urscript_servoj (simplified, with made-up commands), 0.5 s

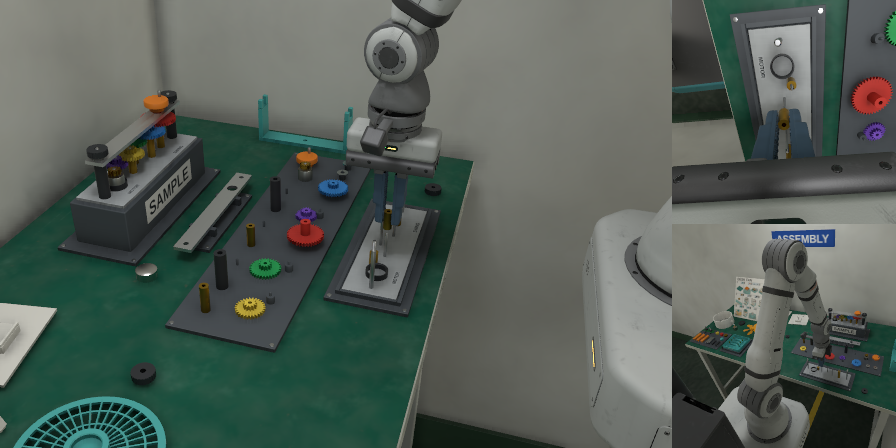R joints 13 24 133 -1 23 79, 424 -84 76, 0 0 -100, 100 -3 0, 11. Torso joints 511. Base. Camera 307 709 568, 19 -82 -54, -97 -25 3
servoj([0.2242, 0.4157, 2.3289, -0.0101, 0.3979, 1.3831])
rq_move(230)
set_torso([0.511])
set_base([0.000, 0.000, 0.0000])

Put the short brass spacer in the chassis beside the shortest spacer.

servoj([0.2244, 0.4342, 2.3281, -0.0105, 0.3806, 1.3831])
rq_move(255)
